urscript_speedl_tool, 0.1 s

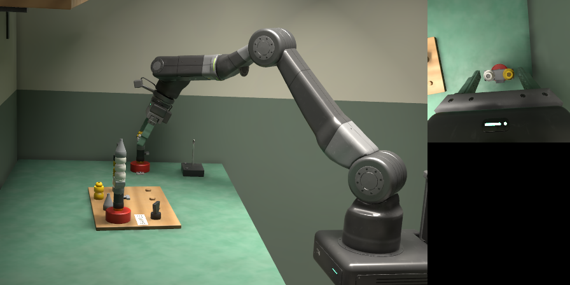R -196 462 2116, -44 90 -5, -12 0 99, 84. Camera 1444, 1 21 98, 100 -5 0

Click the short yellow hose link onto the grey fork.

speedl(in_tool([0.043, -0.006, -0.077, 0.00, 0.00, 0.00]), a=5)
rq_move(60)
